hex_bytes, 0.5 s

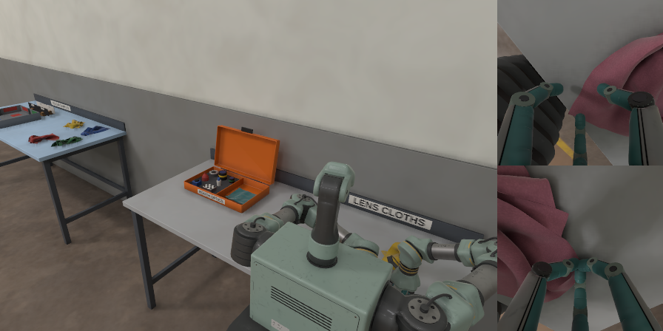R 549 952 867, 2 100 2, 96 -1 -28, 0, tips 0 -9 144, 4 1 142, -6 4 143. L 364 936 826, -3 100 0, 61 2 79, 60, tips 0 38 146, 33 -19 147, -33 -19 147. Base. Camera 966, 0 43 90, 100 -1 0

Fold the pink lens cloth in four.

800800800800800800FFF8008008008008008008008008008037DF7F18047FF7A6944800800800800800800800800800800800800
